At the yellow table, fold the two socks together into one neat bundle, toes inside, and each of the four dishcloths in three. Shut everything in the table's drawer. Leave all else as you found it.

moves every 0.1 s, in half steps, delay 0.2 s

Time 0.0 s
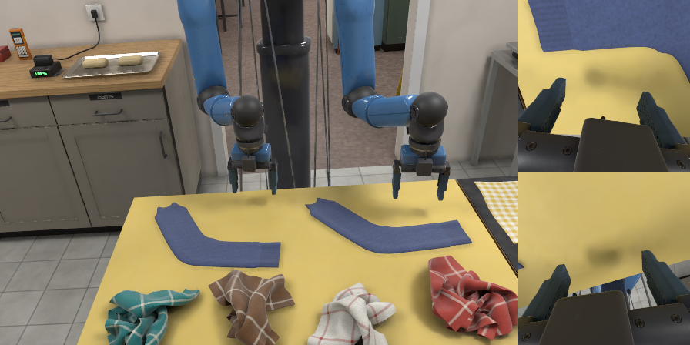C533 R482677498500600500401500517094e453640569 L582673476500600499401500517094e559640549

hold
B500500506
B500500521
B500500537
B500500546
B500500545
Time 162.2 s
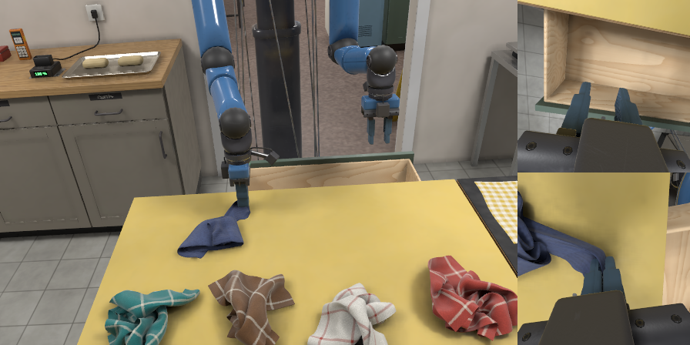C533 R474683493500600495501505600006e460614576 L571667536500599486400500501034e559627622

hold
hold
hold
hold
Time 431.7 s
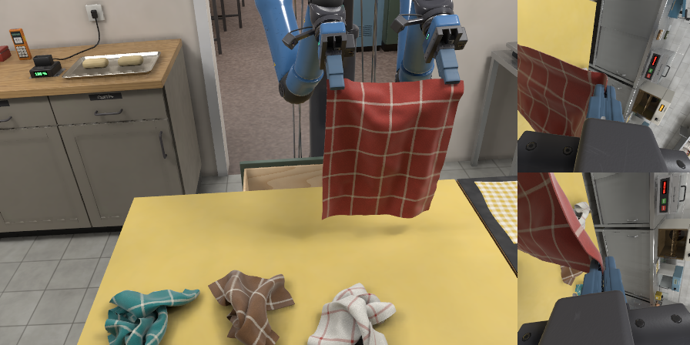C533 R530594462500557418500418443007e515627552 L586594462499557418499418443002e596628551

hold
hold
hold
hold
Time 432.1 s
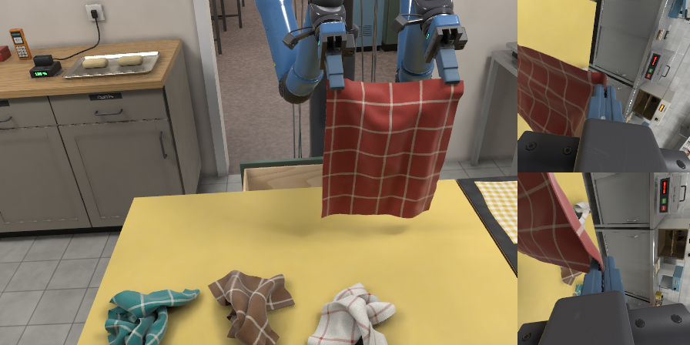C533 R530594462500557418500418443007e515627552 L586594462499558418499418443002e596628551

hold
hold
hold
hold
hold
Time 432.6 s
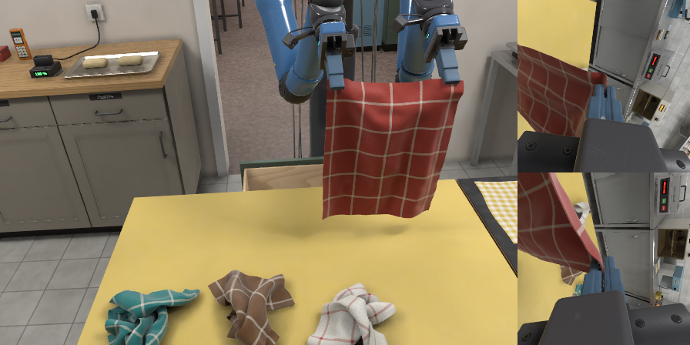C533 R530594462500557418500418443007e515627552 L586594462499558418499418443002e596628551

hold
hold
hold
hold
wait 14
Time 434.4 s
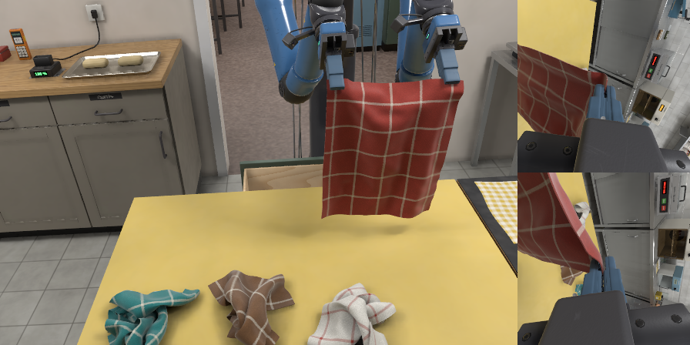C533 R530594462500557418500418443007e515627552 L586594462499558418499418443002e596628551

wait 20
R500498496 L502500498
R500500480 L504502480
R500504462502500500500 L506504462502500500500
R502510446504500500500 L510508448504500500500
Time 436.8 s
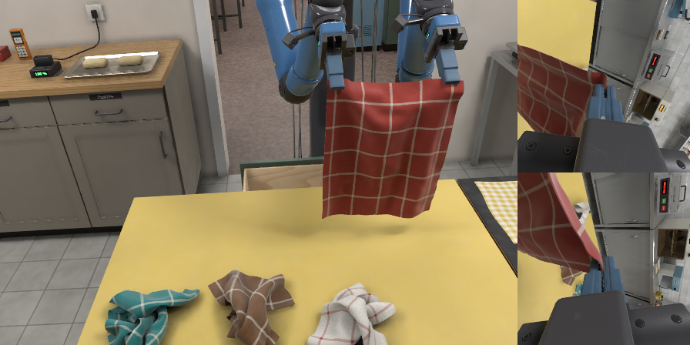C533 R530594461500557418500418443007e515627551 L586594461499557418499418443002e596628550

R502514440504500500500 L512514440504500500500
R500518450504500500500 L510518450504500500500
R500522466504500500500 L508522466504500500500
R502526484504500500500 L504526484504500500500
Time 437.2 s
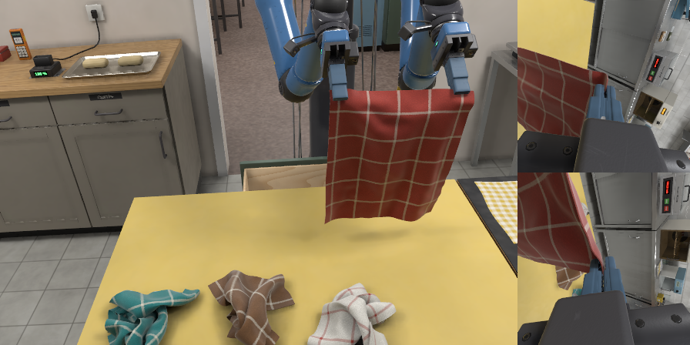C533 R530597450499560420500420440007e515623545 L588597449499560420499420440002e597624544

R500530500504500500500 L502530500504500500500
R500540514504500500500 L500538514504500500500
R500546522504500500500 L500548522506500500500
R500550528504500500500 L500552528
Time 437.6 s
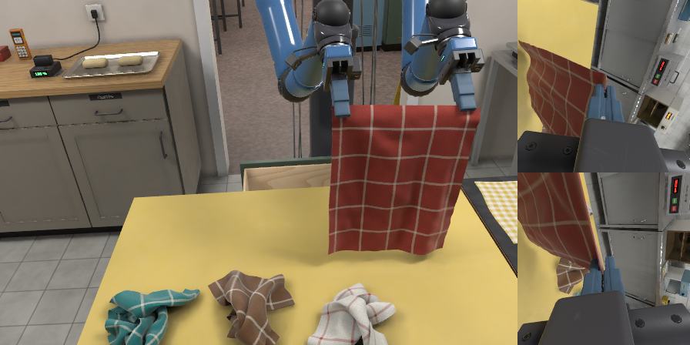C533 R530602446499562422500422438007e514623546 L589602446499562422499422438002e598625545

R500550532 L500550534
R500548540 L500546540
R500544548 L500546546
R500544554 L500546554
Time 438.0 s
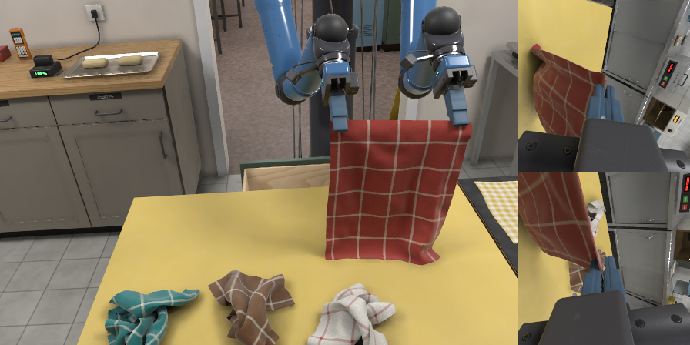C533 R530613452499564423500423436007e512629554 L589613452499564423499423436002e599631554

R500546558 L502544558
R500546560 L502544560
R500544560 L500544562
R500542560 L500542562
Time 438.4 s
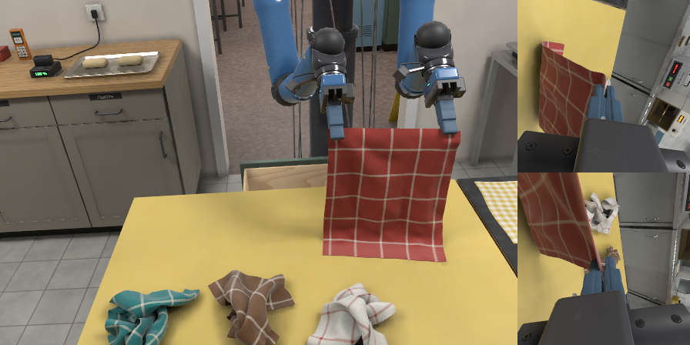C533 R530624464499564423500423436007e509636568 L589624463499564423499423436002e601637569

R500540560 L500540560
R498538560 L500540560
R500540562 L500540562
R500538562 L500538562
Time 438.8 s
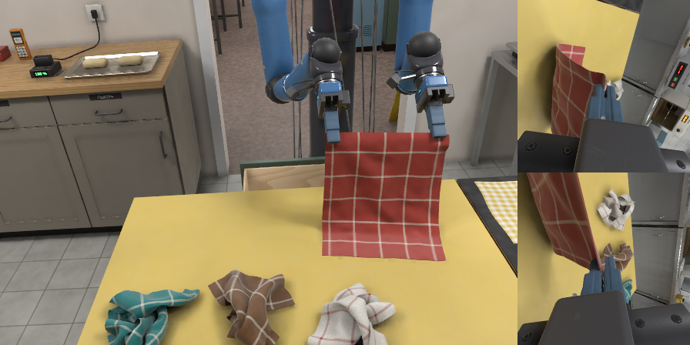C533 R531633477499564423500423436007e505640583 L589633477499564423499423436002e604641586

R500536562 L500536560
R500534560 L500534558
R500532556 L500532556
R500530552 L500530554502498500500
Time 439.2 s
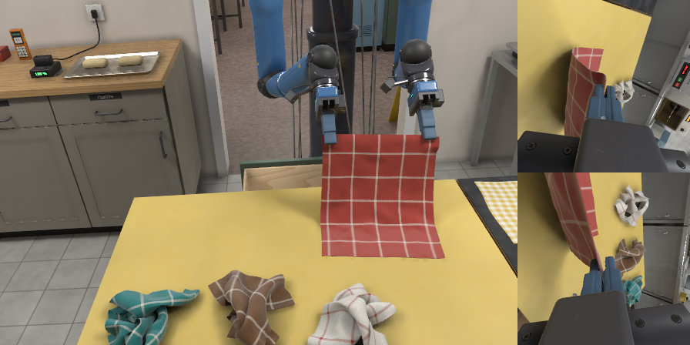C533 R531642493499564423499423436007e496641602 L589643492499564423499423436002e609641608

R500530550502500500500 L500528552
R500526548 L502526548502500500500
R500524546504500500500 L500526546
R500524546 L500524546504500500500
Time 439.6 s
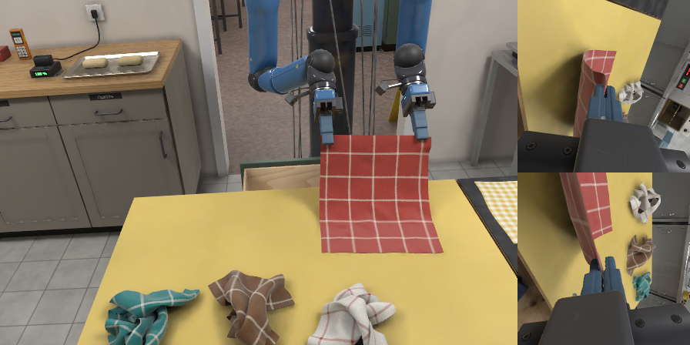C533 R531649503499564423500423436007e491640610 L590649503500565424499424435002e613639618

R500522542504500500500 L500522544
R500518532 L500518532504500500500
R500512522502500500500 L500512522
hold
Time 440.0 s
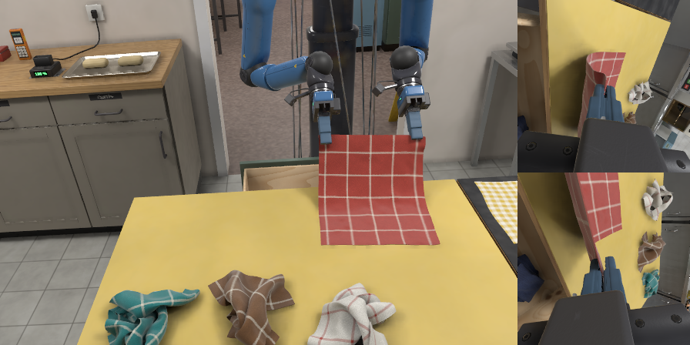C533 R531654513499566425499425434007e484638617 L590654513500566425499425434002e619635628

R500500502
hold
hold
hold
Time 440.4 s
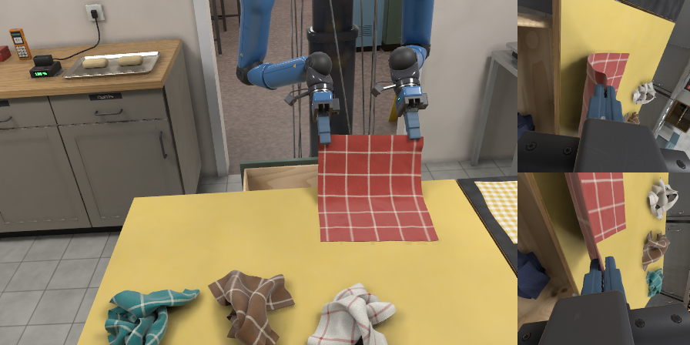C533 R531655516499567426499426433007e481638618 L590655515500567426499426433002e621634631

hold
R500500500
hold
hold
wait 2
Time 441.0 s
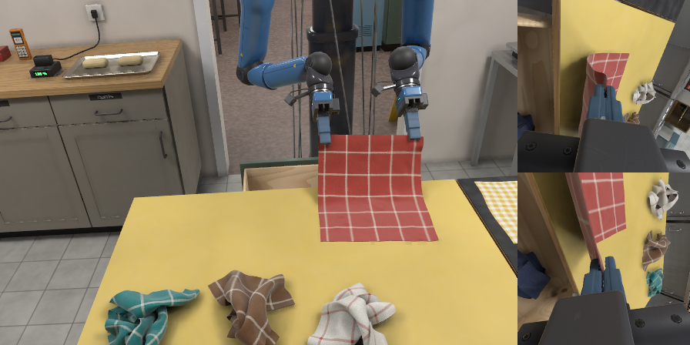C533 R531655516499567426499426433006e481638618 L590655515500567426499426433002e621634631

R500504506502500500500 L500504510502500500500
R500508512 L500508518
R498512518504500500500 L500512526504500500500
R498514522504500500500 L500516532
R498516524504500500500 L498516532504500500500
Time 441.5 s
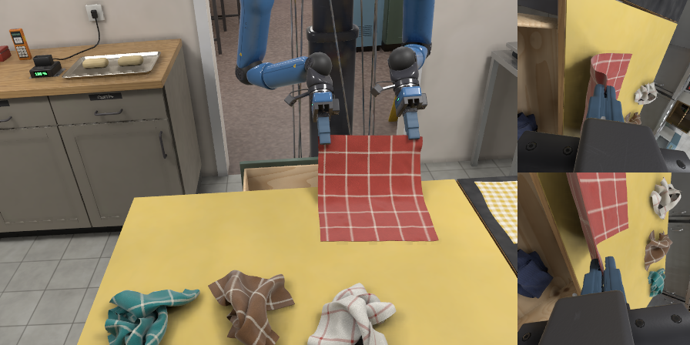C533 R531657518499568427499427432006e480637619 L590657519500568427499427432002e623633633

R498516524504500500500 L498516532506500500500
R498516522506500500500 L500516534506500500500
R500516520 L500516532504500500500
R500512516504500500500 L500514526504500500500
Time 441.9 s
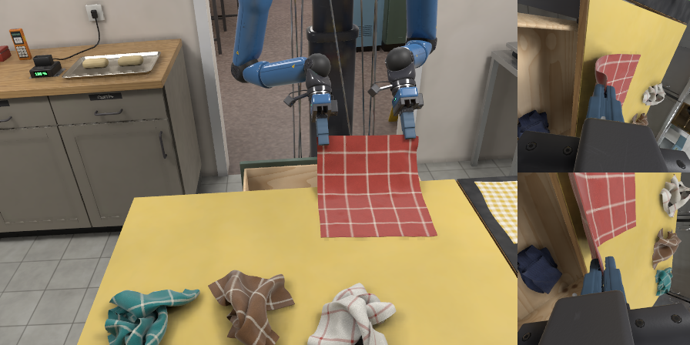C533 R531660523499570429499429430006e477636621 L590660525500570429499429430002e627630636

R500508512 L500510518
R500504506
R498502502
L500500500
